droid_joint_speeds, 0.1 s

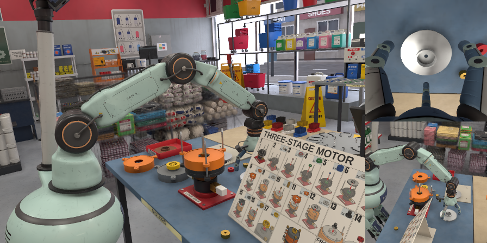R joints 10 52 67 2 53 -73, 602 -113 839, -1 0 -100, 48 88 0, 139, tips 0 -78 147, 67 39 146, -67 39 147. Torso joints 273. Base. Camera -186 -898 1327, 50 83 -24, 85 -53 -8

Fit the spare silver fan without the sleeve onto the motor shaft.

[-0.01, 0.09, 0.03, 0.00, -0.12, 0.01, 0.09, 0.000, 0.000, 0.000, 0.000, 0.000, 0.000, 0.000, 0.000, 0.000, 0.000, 0.000, 0.000, 0.00]
